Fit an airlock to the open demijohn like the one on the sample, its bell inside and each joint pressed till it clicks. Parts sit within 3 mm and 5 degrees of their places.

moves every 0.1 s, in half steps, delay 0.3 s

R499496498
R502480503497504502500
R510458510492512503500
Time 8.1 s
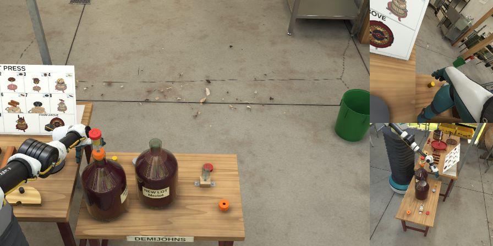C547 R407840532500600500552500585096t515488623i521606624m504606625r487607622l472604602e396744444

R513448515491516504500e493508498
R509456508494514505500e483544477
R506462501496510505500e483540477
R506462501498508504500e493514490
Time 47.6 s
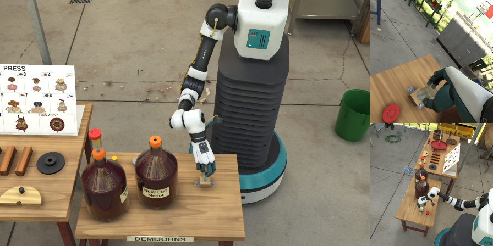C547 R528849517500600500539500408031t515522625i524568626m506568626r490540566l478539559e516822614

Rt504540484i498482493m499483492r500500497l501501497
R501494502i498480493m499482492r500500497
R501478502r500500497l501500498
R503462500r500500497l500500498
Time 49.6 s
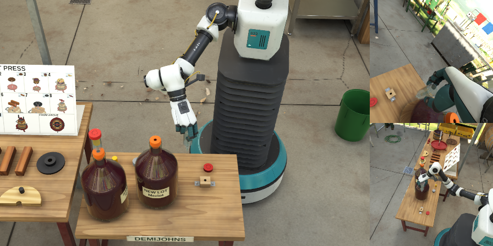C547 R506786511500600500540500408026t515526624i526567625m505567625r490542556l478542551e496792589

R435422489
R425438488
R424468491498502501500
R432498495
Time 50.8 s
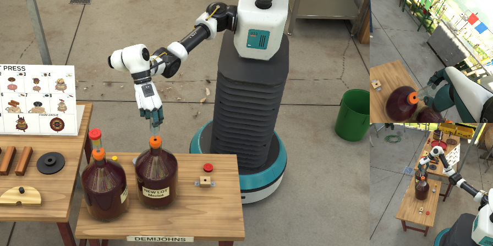C547 R478764505500600500539500408027t516526624i523568625m505567625r490543556l478542551e487763583

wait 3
R504494502
Rt502537485
hold
hold
R502498506
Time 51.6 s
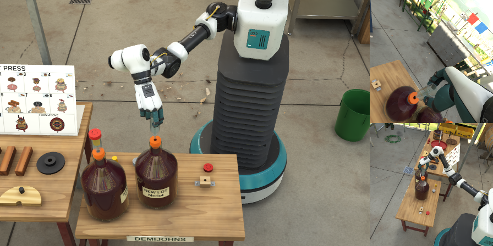C547 R478764505500600500539500408027t516526624i523568625m505567625r490543556l478542551e487764583

R500502507500500497500
R502504506
R502504503
R502508503
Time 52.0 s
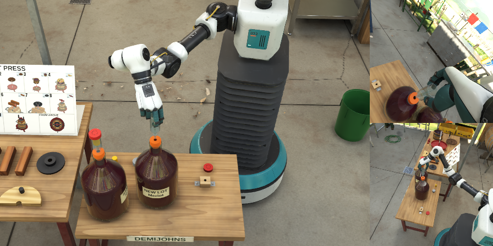C547 R478764505500600500539500408027t516526624i523568625m505567625r490543556l478542551e487764584

R502516503
R502518503
R501518502
R503518500t501537484
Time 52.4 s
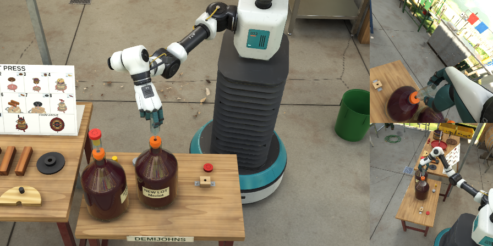C547 R478766506501600500539500408027t516526624i523568625m505567625r490543556l478542551e486765584

R504518502
R504516502
R502520503
R501528502
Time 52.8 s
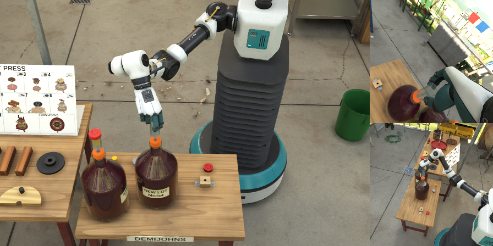C547 R478771506501600500539500408027t515526624i523568625m505567625r490543556l478542551e486769586

R500534500
R499534498t506537484i499481494
R500532500
hold
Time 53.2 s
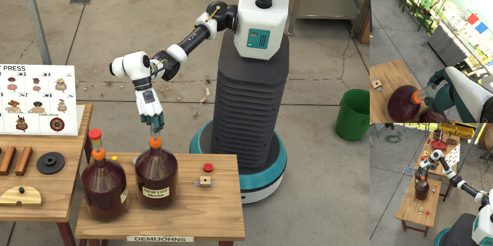C547 R479772506501600499539498408026t513526624i523567625m505567625r490543556l478542551e486770586

hold
R503520500
R501512502
R501502502
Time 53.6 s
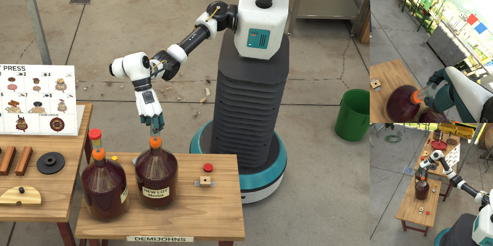C547 R478773506501600498539498408026t514526624i525566625m505566624r490543556l478542551e486771587

R504496502
R504494502
R505492504
hold
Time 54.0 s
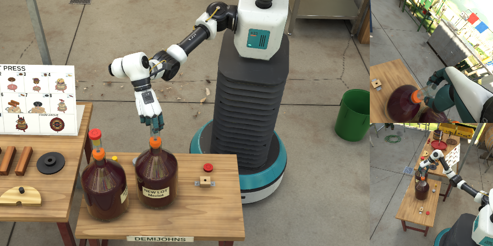C547 R478773506501600500539499408026t515526624i525567625m505566624r490543556l478542551e486770586

hold
R504496502t503529490i497486496m500487495
R504490502t501510498i499495499m500495499
R504458502t500499500i500501500m500501500
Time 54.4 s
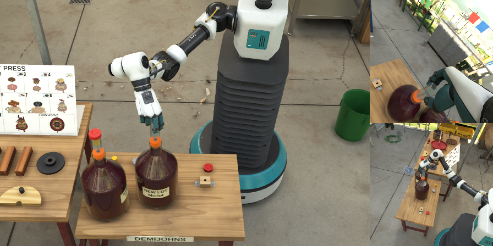C547 R478772506501600500539500408026t515526624i525567625m505566624r490543556l478542551e486770586

R504426502t500497500i500503500m500503500
R504430505t500496499i500505499m500505499
Rt500491500i500508500m500509500r500498503l500499504
Rt500493500i499507500m501507500r501497504l500499503
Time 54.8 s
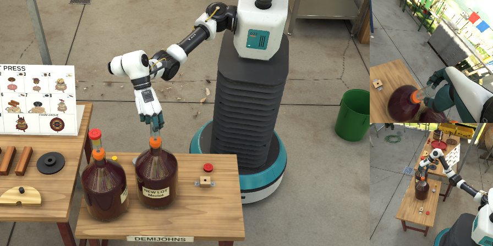C547 R478768506502600500539500408030t515523624i525568625m505568625r490543556l478542551e486768585

Rt500496501m501504501r500498506l501498506
R503498500i499501500l500499502
Rt501501500r500500503l501498503
Rt501500500i499501501m500499500
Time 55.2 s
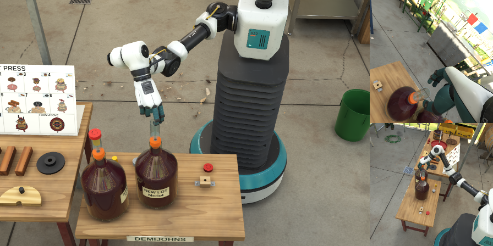C547 R478762506501600500539500408045t514516624i525576625m506576625r490540559l478541554e486762583

Rt500494501i498509502m499491497
Rt500483501i495519501m499475479r500500501l501500501
Rt500476499i495525498m500469459r500500502l500500502
Rt500478498i494520497m501478459r500500502
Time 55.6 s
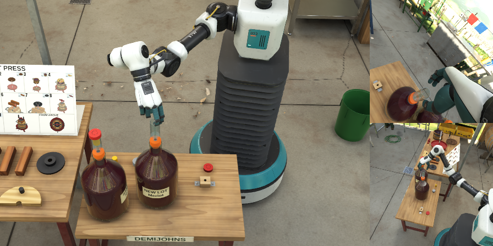C547 R478762506501600500539500408045t515516624i524577626m506576625r490540563l479538557e487762583

Ri495511497m501492471r500500502
Rm501498490l500501501
Rm500500495
hold
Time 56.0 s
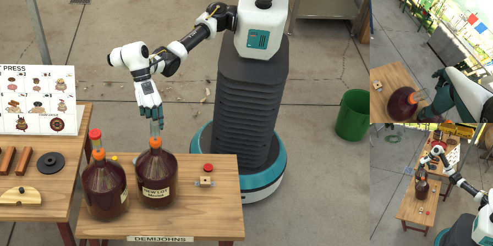C547 R478762506501600500539500408068t515491624i517604624m506544583r490540565l479538559e487762583

Rm500501497
hold
hold
hold
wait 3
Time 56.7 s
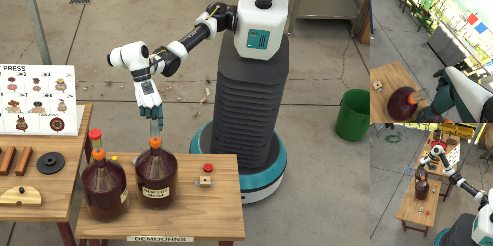C547 R478762506501600500539500408072t515488623i515606624m506544574r490540566l478539560e487762583

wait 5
R475494493494510499500t500515501i500483502
R443494487490520497500t500516501i500482502
R422514495489524498500t500514501i500485501
R419540508489524498500t500511500i500489500
R427566526493518498500t500513500i500489500
R444576541499510498500t500513500i500489500
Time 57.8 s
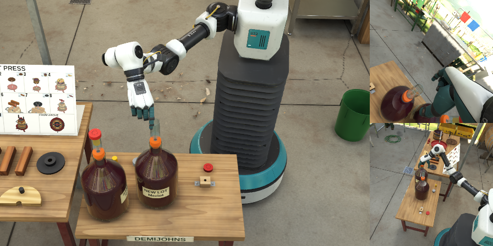C547 R470762504503600496530495405050t515502624i515590626m506544574r490540566l478539560e485761585

R458584551503504498500t500511500i500489500
R469582555506502498500t500508500i500495500
R472584560507502500500t500502500i500496500
R475582561507500500500t500502500
